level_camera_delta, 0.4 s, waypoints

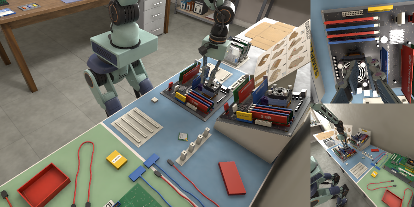R 250 530 725, 1 100 -1, -84 1 55, 18. Base. Camera 630, 3 69 73, 100 -5 0

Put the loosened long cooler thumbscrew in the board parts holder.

R500501501501554500482 B500500500
